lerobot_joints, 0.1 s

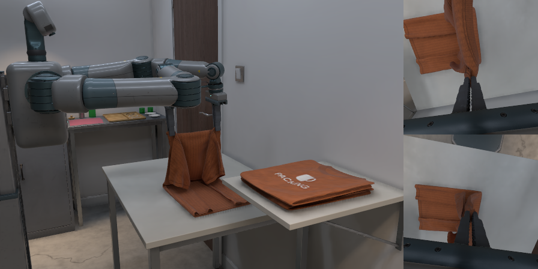R joints 90 23 -82 111 88 -94 87, 550 -38 1075, 7 5 -100, 0 100 6, 7. L joints 98 -5 -103 43 -80 86 -134, 771 -40 1074, 7 5 -100, 0 100 5, 5. Torso joints 775. Base. Camera 55 -1459 1411, 40 89 -23, 91 -41 -1
{"right_j1.pos": 89.6, "right_j2.pos": 23.5, "right_j3.pos": -82.4, "right_j4.pos": 110.5, "right_j5.pos": 88.1, "right_j6.pos": -93.8, "right_j7.pos": 86.9, "right_grip.pos": 5, "left_j1.pos": 98.2, "left_j2.pos": -4.9, "left_j3.pos": -102.8, "left_j4.pos": 42.5, "left_j5.pos": -79.6, "left_j6.pos": 86.3, "left_j7.pos": -133.7, "left_grip.pos": 4, "t1.pos": 775.4, "forward.pos": 0.0, "left.pos": 0.0, "turn_left.pos": 0.0}

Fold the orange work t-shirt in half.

{"right_j1.pos": 89.6, "right_j2.pos": 23.5, "right_j3.pos": -82.4, "right_j4.pos": 110.6, "right_j5.pos": 88.1, "right_j6.pos": -93.8, "right_j7.pos": 86.8, "right_grip.pos": 5, "left_j1.pos": 98.2, "left_j2.pos": -5.0, "left_j3.pos": -102.8, "left_j4.pos": 42.5, "left_j5.pos": -79.6, "left_j6.pos": 86.3, "left_j7.pos": -133.7, "left_grip.pos": 0, "t1.pos": 775.5, "forward.pos": 0.0, "left.pos": 0.3, "turn_left.pos": 0.1}
